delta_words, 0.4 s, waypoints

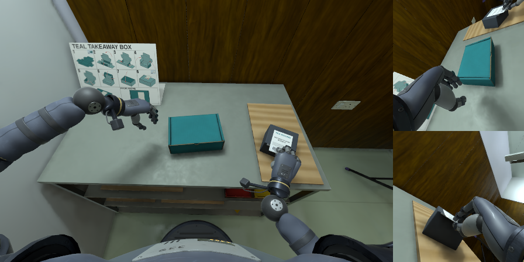R 320 548 297, 37 57 73, 26 -82 51, 0, tips 15 38 124, 21 53 126, 4 54 125, -13 51 122, -27 49 109. L -184 484 386, 7 100 6, -75 9 -65, 29, tips 15 -25 124, 21 -69 126, 4 -69 126, -13 -70 121, -28 -72 109. Base. Head 0 54. Camera 1437, 0 81 59, 100 0 0

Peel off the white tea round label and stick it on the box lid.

R up 16 tipaway 0 close 1t502515495i499489496m501495497r501496498l500500500 L away 1 open 1t501500500i500500500m500500500r500500500l500500500
